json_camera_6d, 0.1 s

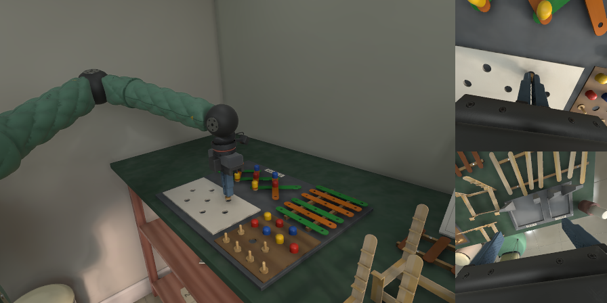R 358 80 185, 8 94 34, 55 24 -80, 110. L 2 114 805, 8 94 34, 55 24 -80, 4. Base. Camera 422, -9 -94 -34
{"right": {"position": [0.358, 0.080, 0.185], "rotation": [0.834, -0.251, 0.491, 0.545, 0.241, -0.803], "gripper": 0.110}, "left": {"position": [0.002, 0.114, 0.805], "rotation": [0.833, -0.252, 0.492, 0.546, 0.243, -0.802], "gripper": 0.004}, "base": [0.000, 0.000, 0.000]}

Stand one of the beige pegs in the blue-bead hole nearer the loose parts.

{"right": {"position": [0.358, 0.080, 0.186], "rotation": [0.834, -0.251, 0.491, 0.545, 0.240, -0.803], "gripper": 0.110}, "left": {"position": [0.002, 0.116, 0.806], "rotation": [0.833, -0.251, 0.492, 0.547, 0.242, -0.802], "gripper": 0.000}, "base": [0.000, 0.000, 0.000]}
